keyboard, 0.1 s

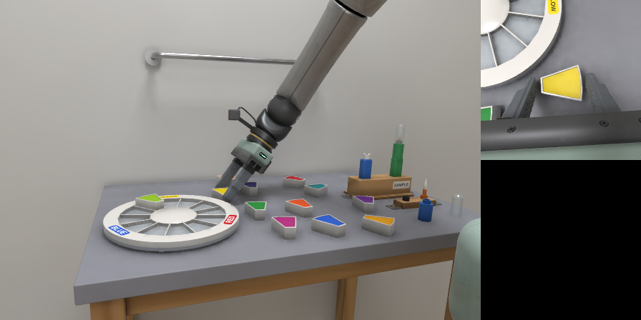R -29 205 710, -58 79 -19, -30 1 95, 62. Camera 1009, 0 19 98, 100 -2 0

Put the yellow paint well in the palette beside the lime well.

-
